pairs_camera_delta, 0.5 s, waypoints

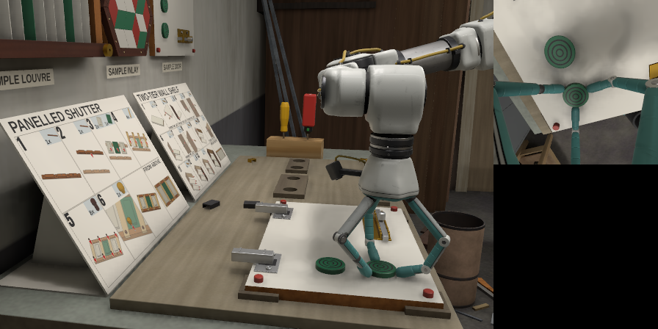R 205 184 718, -1 97 23, 85 -11 51, 44, tips 0 -29 168, 25 14 167, -24 13 167. Base. Camera 360, 1 -97 -23

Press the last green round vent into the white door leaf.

position x=+0 y=-5 z=-2 rotation rx=+0.0 ry=+0.1 rz=+0.1 grip=+4 thumb thumb_x=+0 thumb_y=-2 thumb_z=+2 index index_x=+1 index_y=+1 index_z=+2 middle middle_x=-2 middle_y=+1 middle_z=+1 | base forward=+0 left=+0 turn_left=+0.0
